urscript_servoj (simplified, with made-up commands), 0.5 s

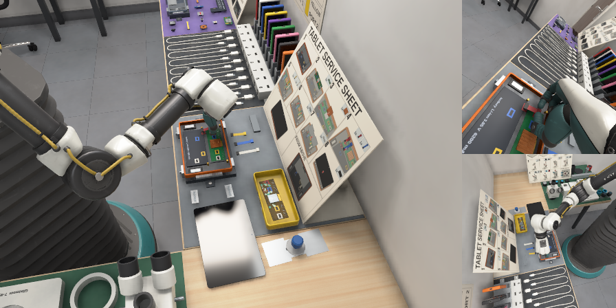R joints 8 32 95 60 -75 -49, 444 -328 794, 1 0 -100, 64 77 0, 1, tips 17 35 106, 18 57 108, 7 45 63, -10 43 56, -22 42 51. Torso joints 372. Base. Camera -60 -851 1541, 48 43 -77, 65 -76 -2
servoj([0.1325, 0.5612, 1.6546, 1.0431, -1.3074, -0.8572])
rq_move(251)
set_thumb([0.017, 0.035, 0.106])
set_index([0.018, 0.057, 0.108])
set_middle([0.007, 0.045, 0.063])
set_ring([-0.010, 0.043, 0.056])
set_little([-0.022, 0.042, 0.051])
set_torso([0.372])
set_base([0.000, 0.000, 0.0000])

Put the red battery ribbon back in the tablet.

servoj([0.1237, 0.5381, 1.6271, 1.0009, -1.2579, -0.8199])
set_thumb([0.017, 0.034, 0.106])
set_index([0.018, 0.058, 0.108])
set_little([-0.021, 0.041, 0.051])
